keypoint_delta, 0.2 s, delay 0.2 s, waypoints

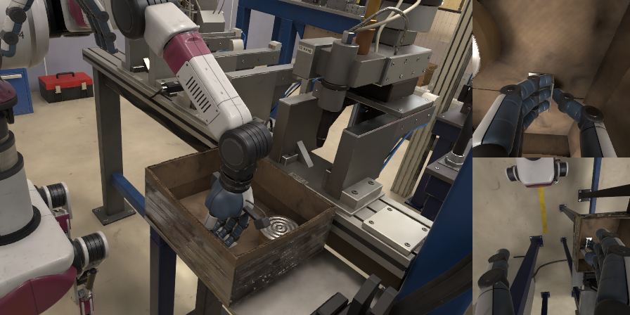R -261 160 589, 0 100 0, 75 0 66, 126, tips 0 -75 145, 23 74 147, 0 74 147, -23 74 147. L 24 515 574, -11 99 11, -74 -1 -67, 0, tips 0 9 144, 23 -7 146, 0 -8 146, -23 -8 146. Camera 1349, 6 49 87, 99 -12 0

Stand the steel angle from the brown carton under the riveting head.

R500500500 L496504490500486568506475573t500491495i500505498m500505498r500506498
